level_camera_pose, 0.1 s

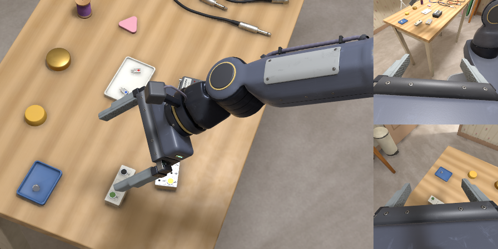R -59 871 423, -77 62 -15, -25 -8 97, 110. L 203 818 -63, -20 46 87, 98 9 17, 110. Camera 1045, 5 88 47, 100 -6 0
R485718356423562485475492597110 L551705234480546587598509517110

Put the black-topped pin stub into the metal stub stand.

R484726357425566500499498600110
